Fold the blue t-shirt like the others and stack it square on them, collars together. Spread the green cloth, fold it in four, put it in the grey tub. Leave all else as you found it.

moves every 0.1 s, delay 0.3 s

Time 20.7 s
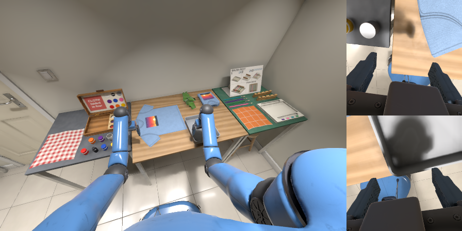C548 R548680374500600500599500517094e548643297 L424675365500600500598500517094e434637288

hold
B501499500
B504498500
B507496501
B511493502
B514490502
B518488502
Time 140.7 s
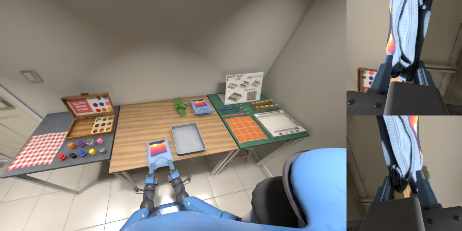C548 R491708330466517593494402516041e567652242 L461708324500517599500599483041e427651212

R500499500500500500496
hold
hold
hold
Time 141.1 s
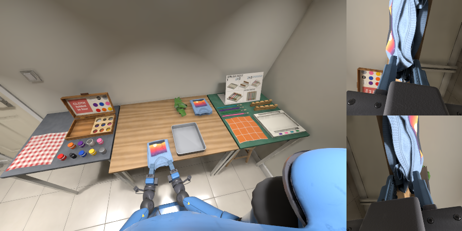C548 R491708330466517593494402516031e567652242 L461708324500517599500599483027e427651212

R500500500500500500490 L500499500500500500490
R500500500500500500490 L500499500500500500490
R500500499 L500500499500500500490
hold
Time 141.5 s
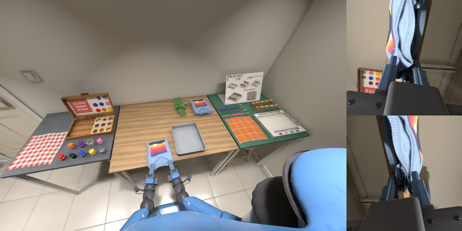C548 R491708330466517593494402516027e567652241 L461708324500517599500599483027e427651212

hold
hold
R500500500500500500491 L501500500500500500491
hold
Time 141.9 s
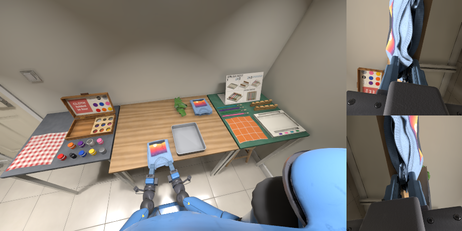C548 R491708329466517593494402516018e567652242 L461708324500517599500599483018e427651212

hold
hold
hold
hold
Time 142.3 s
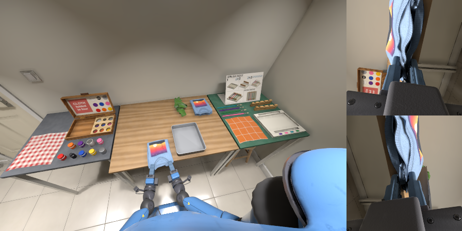C548 R491708329466517593494402516018e567652242 L462708324500517599500599483017e427651212

hold
hold
hold
hold
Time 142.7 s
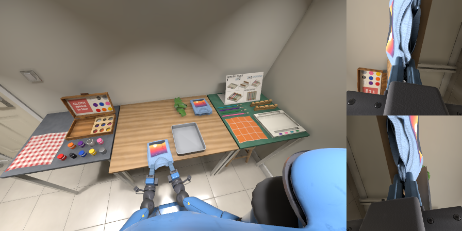C548 R491708329466517593494402516009e567652242 L462708324500517599500599483009e427651212

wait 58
R501498499500500500497 L500498500500500500497
R501497499 L500496500499500500504
R500494500499500499500 L499494499
R499491500498500499500 L499492499498500500490
R500488500498500499500 L500489500498500500500
R500487501498500499500 L501486501498500500500
R500486501498500499500 L500485501497499500500
